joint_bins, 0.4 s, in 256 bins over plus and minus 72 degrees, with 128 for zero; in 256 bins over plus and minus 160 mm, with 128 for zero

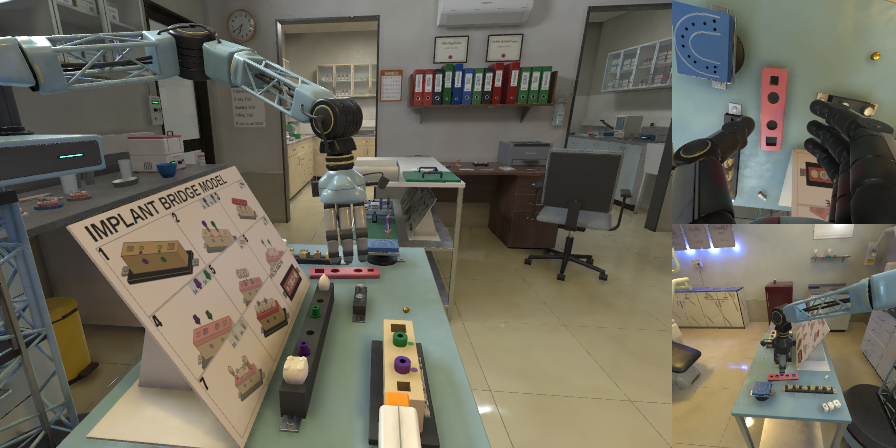R joints -61 78 -68 92 80 64 48, 760 260 941, 8 0 -100, 26 -97 2, 71, tips 0 -52 176, 30 42 178, 0 42 179, -30 42 178. Torso joints 650. Camera 917 -481 1224, -23 93 -29, 97 23 -1

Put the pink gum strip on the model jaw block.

128 131 130 123 125 130 136 88 128 136 126 128 123 127 128 123 127 128 123 127 127
